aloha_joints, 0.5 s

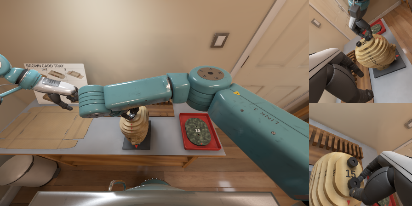R joints 91 -16 -93 87 60 -114 132, 388 99 238, 0 0 -100, 82 -57 0, 8, tips 16 31 124, 15 64 125, 6 45 62. L joints 75 81 -65 110 115 -69 -45, 398 323 294, 0 0 -100, -34 94 0, 21, tips 15 -22 124, 15 -72 126, 6 -44 74. Torso joints 370. Base. Head 0 49. Camera 125 -1 623, 66 0 -75, 0 -100 0
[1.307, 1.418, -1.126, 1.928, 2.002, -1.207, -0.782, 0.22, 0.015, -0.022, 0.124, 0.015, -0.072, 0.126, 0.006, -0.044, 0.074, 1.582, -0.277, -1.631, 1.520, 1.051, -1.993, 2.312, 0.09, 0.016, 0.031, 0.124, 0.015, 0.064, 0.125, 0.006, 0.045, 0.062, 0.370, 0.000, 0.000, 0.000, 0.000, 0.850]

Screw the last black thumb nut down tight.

[1.309, 1.418, -1.125, 1.927, 2.003, -1.210, -0.781, 0.22, 0.016, -0.022, 0.124, 0.015, -0.072, 0.126, 0.006, -0.044, 0.075, 1.694, -0.275, -1.638, 1.533, 1.167, -1.963, 2.341, 0.04, 0.017, 0.034, 0.123, 0.016, 0.061, 0.124, 0.006, 0.045, 0.064, 0.369, 0.000, 0.000, 0.000, 0.000, 0.850]
